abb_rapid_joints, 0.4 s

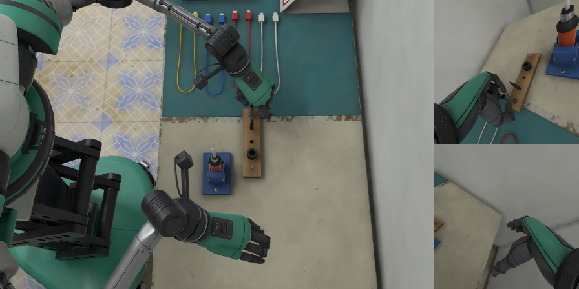R joints 90 50 -58 108 -117 94 -131, 541 -181 276, 0 0 -100, 100 0 0, 96, tips 15 -12 123, 21 106 124, 4 106 125, -13 107 122, -28 104 102. L joints 50 51 -45 100 63 -62 1, 557 197 47, 0 0 -100, -82 57 0, 14, tips 17 -26 107, 17 -68 108, 6 -44 74, -9 -40 66, -22 -39 60. Torso joints 240. Camera 578 -421 1347, -7 37 -93, 99 10 -4
T_ROB_R: MoveAbsJ [89.8,49.9,-58.0,108.2,-117.1,93.8,-130.5], vmax, fine, tool0;
T_ROB_R: g_MoveTo 96.0;
T_ROB_R: Set_thumb [15.0,-12.0,123.1];
T_ROB_R: Set_index [21.1,105.7,124.2];
T_ROB_R: Set_middle [3.9,106.3,125.3];
T_ROB_R: Set_ring [-12.5,106.7,121.6];
T_ROB_R: Set_little [-28.2,104.4,102.2];
T_ROB_L: MoveAbsJ [50.2,51.2,-45.0,99.9,63.3,-61.9,0.6], vmax, fine, tool0;
T_ROB_L: g_MoveTo 14.4;
T_ROB_L: Set_thumb [16.7,-26.3,106.5];
T_ROB_L: Set_index [17.4,-67.9,108.1];
T_ROB_L: Set_middle [5.8,-43.6,74.1];
T_ROB_L: Set_ring [-9.4,-40.5,65.5];
T_ROB_L: Set_little [-21.5,-39.3,59.8];
Set_torso [240.1];

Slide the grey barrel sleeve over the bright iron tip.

T_ROB_L: g_MoveTo 5.3;
T_ROB_L: Set_thumb [17.7,-31.2,106.5];
T_ROB_L: Set_index [18.1,-58.7,108.2];
T_ROB_L: Set_middle [5.8,-43.7,74.3];
T_ROB_L: Set_little [-21.4,-39.4,59.8];
